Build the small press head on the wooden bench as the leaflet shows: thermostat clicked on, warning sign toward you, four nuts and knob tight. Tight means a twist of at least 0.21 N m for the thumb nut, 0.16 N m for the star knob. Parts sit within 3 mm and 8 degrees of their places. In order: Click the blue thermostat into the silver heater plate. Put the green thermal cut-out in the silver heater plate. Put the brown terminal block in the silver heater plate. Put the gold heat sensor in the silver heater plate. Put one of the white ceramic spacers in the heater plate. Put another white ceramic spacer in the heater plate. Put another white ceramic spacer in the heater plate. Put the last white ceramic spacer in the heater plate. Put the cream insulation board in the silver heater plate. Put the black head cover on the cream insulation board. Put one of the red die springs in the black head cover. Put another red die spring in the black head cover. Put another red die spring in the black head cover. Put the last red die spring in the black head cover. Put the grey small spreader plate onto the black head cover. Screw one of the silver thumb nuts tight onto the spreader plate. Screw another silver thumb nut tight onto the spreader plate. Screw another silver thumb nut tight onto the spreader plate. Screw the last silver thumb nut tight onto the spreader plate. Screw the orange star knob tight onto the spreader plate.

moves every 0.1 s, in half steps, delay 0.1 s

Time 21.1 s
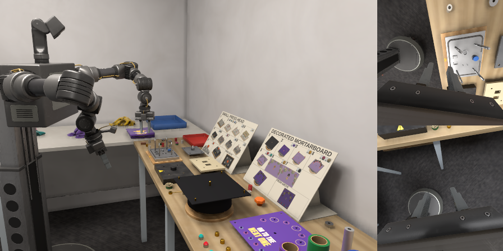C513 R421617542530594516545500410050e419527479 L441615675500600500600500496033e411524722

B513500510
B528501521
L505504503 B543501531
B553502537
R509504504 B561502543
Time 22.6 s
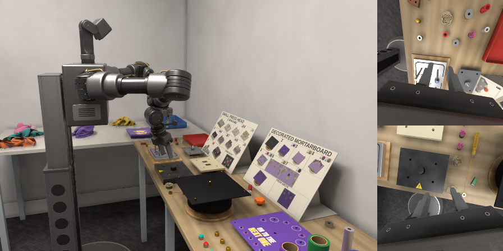C513 R483617579525594524569501428050e500527518 L463615712500600500597500526033e421524749

L501504507 B500500562
L500504509 B500500569
L496500505 B500500571
R496498498 B499500568
B499500560
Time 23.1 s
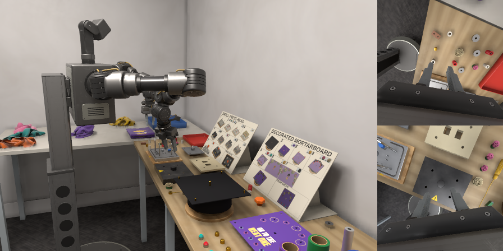C513 R485617607518594529584500445050e515527550 L434616731500600500588500547033e384524756

B500500548
R503502499 B500500530
R504502497 L505500498
L506500496
hold
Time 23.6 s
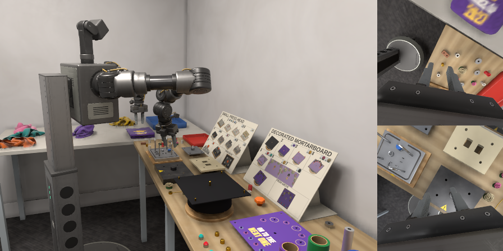C513 R484617617515594530589500454050e519527564 L421616736500600500583500556033e369524756

hold
hold
hold
R508504484500520500500
R515510465500540500500e498486523
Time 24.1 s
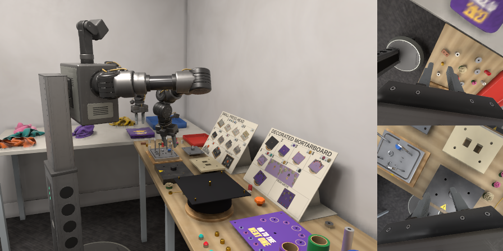C513 R484618616517594530587500450050e519527564 L422616736500600500583500556033e370524756

R518514453500552500500e487438558
R521516452498556499500e473402596
R526512451498558499500e465406599
R529516441498568499500e475456570
R533520423500586500500e491506536
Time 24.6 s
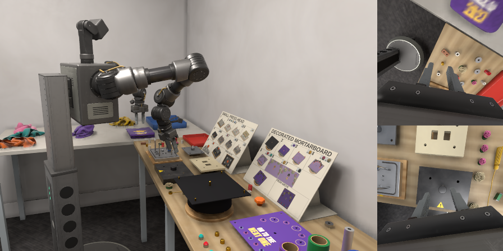C513 R490621604529594518553500415050e514511581 L422616736500600500583500556033e370524756

R536528408500598500500e508540502
R538528405500602500500e520560463
R534530408498602499500e525566430
R531528408498604499500
R529532408498606499500e515538410
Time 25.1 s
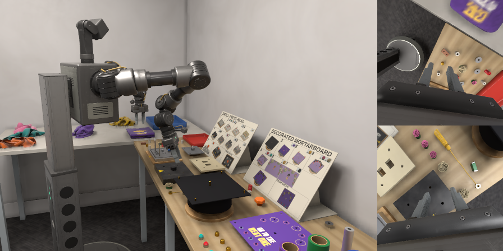C513 R498628581532594490471500404050e518523570 L422616736500600500583500556033e370524756

R529530409500604500500e510528398
R528534407500602500500e504526386
R529536409500602500500e497532383
R526540415500600500500e493536383
R524544418499598502500e481544384
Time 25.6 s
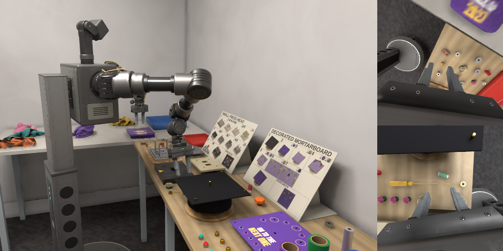C513 R505637559513594469407500462050e519531543 L422615736500600500583500556033e370524756

R518548435500576500500e481544411
R511550459500550500500
R504538482500522500500
hold
hold
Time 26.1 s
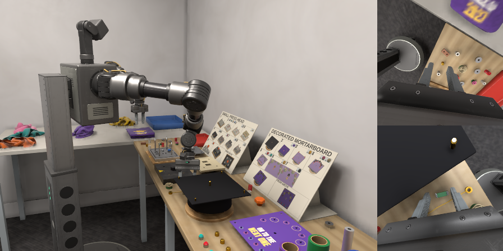C513 R507647550499594466400499501050e516539531 L422615736500600500583500556033e370524756

R499498502501500498500
hold
hold
hold
R500500500
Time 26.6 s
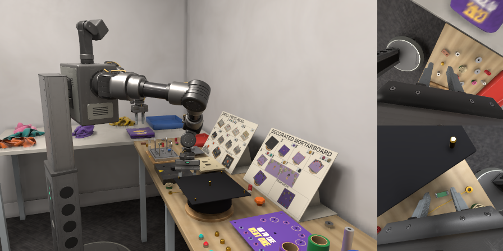C513 R507647550500594466400500501050e516539531 L422615736500600500583500556033e370524756

hold
hold
R500504500
R496518503500496500500e499520506
R495530506500494500500e497536505
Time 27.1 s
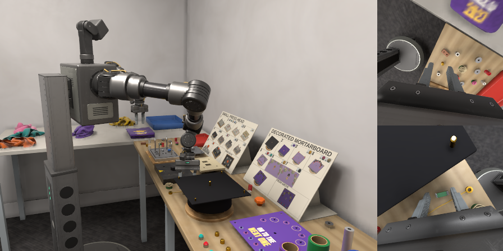C513 R507648550500594466400500500050e516540532 L422615736500600500583500556033e370524756

R493526505500494500500e498528504
Re498514504
hold
R500498500500500500480
hold
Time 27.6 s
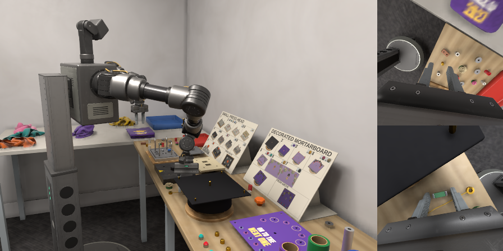C513 R506651551501594466400500498047e515544532 L422615736500600500583500556033e370524756

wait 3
R500500500500500500492
hold
hold
R496480507500496500500
R492458521500490500500
R482440551500478500500
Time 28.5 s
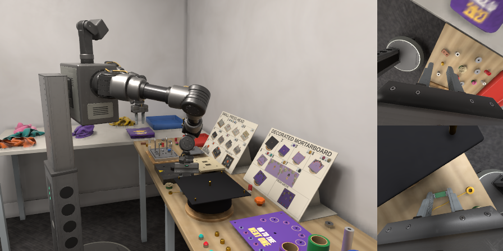C513 R506649551501594466400500496035e516542532 L422615736500600500583500556033e370524756

R469438578498466499500e521470586
R459436602498454499500e525454632
R455440610498450499500e514442658 Le500500500
R456444612499450502500e499440666
R454446613499448502500e480436673
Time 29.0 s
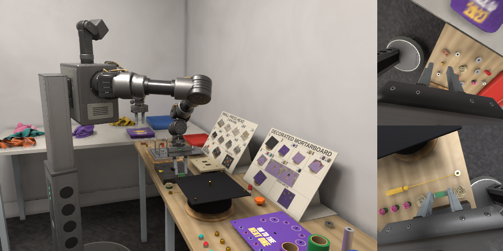C513 R498634573513594468407501463035e520530563 L422616736500600500583501556033e370524756

R455450611499448502500e464438665
R454448613500448500500e454444649
R455452611500452500500e449450628
R457458602500456500500e443442612
R469470578500464500500e451448583
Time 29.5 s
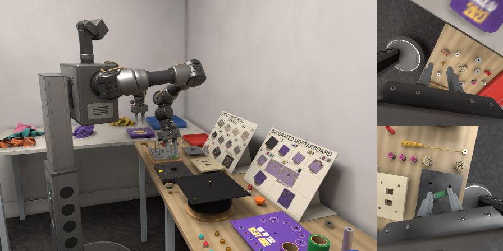C513 R487621601525594476431500427035e508516599 L422616736500600500583500556033e370524756

R478478554500474500500e467464550
R489490528e484484523
R496496509502496501500
hold
hold
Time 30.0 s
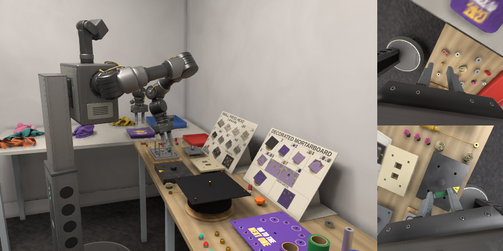C513 R483617610528594481443500418035e504511606 L422615736500600500583500556033e370524756

R500500500
B500500501
B500500503
B500500504
hold
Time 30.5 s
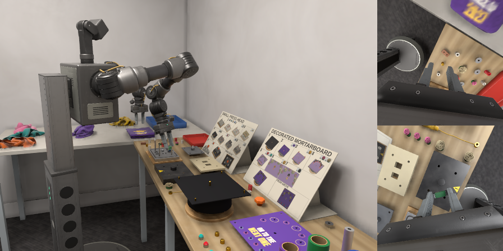C513 R483617611528594481443500418035e504511607 L421615736500600500583500556033e369524756

hold
hold
hold
R494494517500492500500
R484490537500482500500
R472484566500470500500
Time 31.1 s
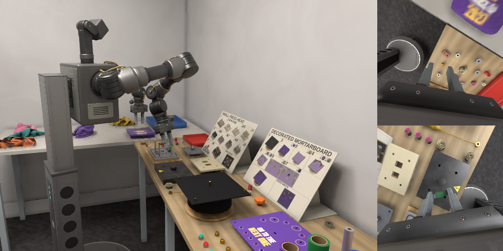C513 R482617613529594482446500416035e502510609 L421615736500600500583500556033e369524756

R464484587500462500500
R456488612500452500500
R451494623500444500500e435494570
R446498634500438500500e427500571
R445498636503438499500e433498561
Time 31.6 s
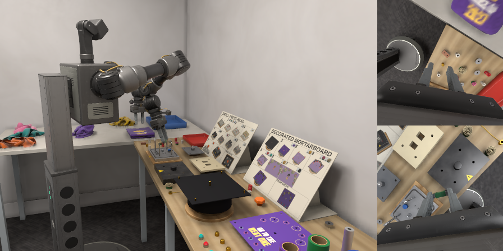C513 R473614638534594493482499402035e488509625 L421615736500600500583500556033e369524756

R446504629502442501500e439508552
R451514619502446501500
R462536597502456501500
R472560571503468499500e476566531
R485588544503480499500e492594521
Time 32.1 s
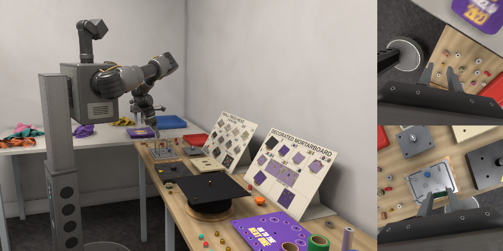C513 R461619666533594508526499403035e476516636 L421616736500600500583500556033e369524756

R490606526502488501500e500616513
R497598512502494501500e506608501 Le500498500
R499572502e506580496
R502538496
R501514498
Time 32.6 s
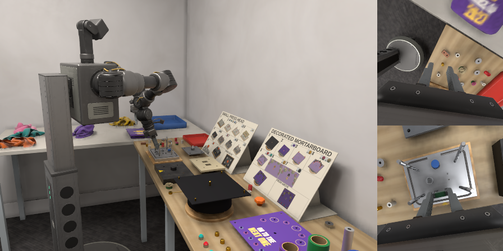C513 R459640672532594511534500406035e476537638 L421616736500600500583500556033e369524756

hold
hold
R501500498
hold
hold
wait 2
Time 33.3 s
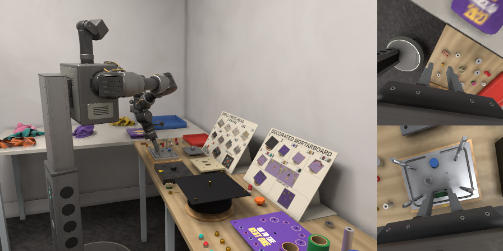C513 R459640672532594512534500406035e476537638 L421615736500600500583500556033e369524756

R500502500
R501504498
R499508497
R499508497
R501508498
R501508498
